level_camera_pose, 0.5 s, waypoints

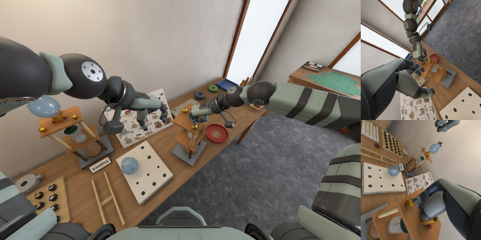R 61 404 337, -16 99 5, -97 -17 19, 0, tips 17 37 68, 15 35 103, 5 36 63, -9 34 55. L -79 278 234, 0 100 0, -78 0 -62, 46, tips 13 -10 105, 20 -68 105, 5 -69 105, -8 -34 55. Base. Head 0 49. Camera 780, 0 75 66, 100 0 0
R515601334484599505403483519000t500500500i500500500m500500500r500500500 L480569309500600500422500438046t500500500i500500500m500500500r500500500 B500500500 E500500

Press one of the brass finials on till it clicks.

R516606334486599503403485520000i497513504 L481570309500600500422500438047t500501500r500500499
